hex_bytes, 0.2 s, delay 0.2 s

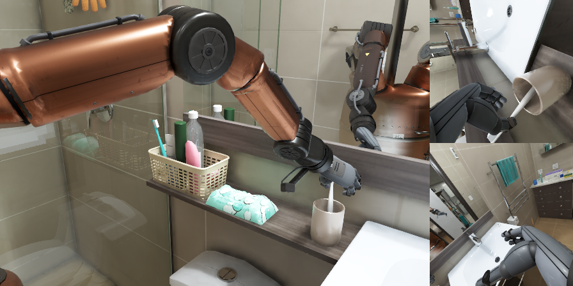R 221 111 112, 20 34 92, 93 22 -28, 81, tips 13 -10 103, 18 89 104, 3 90 105, -11 90 102. L 286 349 710, 21 68 70, -91 -12 39, 30, tips 13 -18 105, 18 -61 105, 4 -60 105, -10 -61 102. Camera 474, 0 32 95, 100 0 0

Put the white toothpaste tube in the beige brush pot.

80080080080080080000080080080080080080080080080080080080082D9CC7277FB8756B89F0800800800800800800800800800800800800
